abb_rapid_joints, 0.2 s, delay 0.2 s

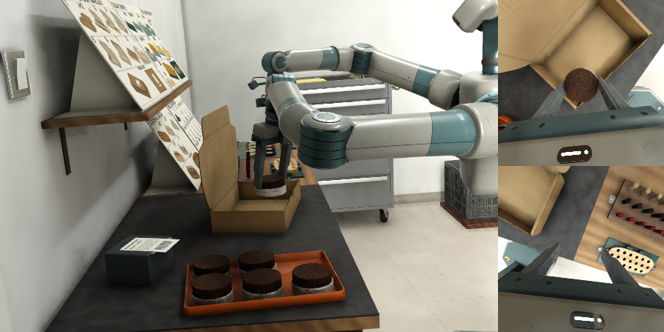R joints 113 39 -105 82 108 -92 16, 676 -283 168, -1 0 -100, 42 -91 0, 100. L joints 93 33 -77 104 87 -90 34, 640 102 132, 21 -16 -96, -60 -80 0, 78. Torso joints 524. Base. Camera 333 1547 519, 24 -94 -23, -97 -23 -8
T_ROB_R: MoveAbsJ [112.8,38.6,-105.0,82.1,107.6,-92.1,16.3], vmax, fine, tool0;
T_ROB_R: g_MoveTo 99.7;
T_ROB_L: MoveAbsJ [92.8,32.7,-77.4,103.5,86.8,-90.3,33.6], vmax, fine, tool0;
T_ROB_L: g_MoveTo 77.8;
Set_torso [523.7];
Set_base [0.0,0.0,0.0];

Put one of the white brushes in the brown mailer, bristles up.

T_ROB_R: MoveAbsJ [112.5,38.7,-105.1,82.3,107.5,-91.9,16.4], vmax, fine, tool0;
T_ROB_L: MoveAbsJ [93.2,17.8,-79.0,83.9,84.5,-87.9,25.9], vmax, fine, tool0;
T_ROB_L: g_MoveTo 68.1;
Set_torso [526.9];
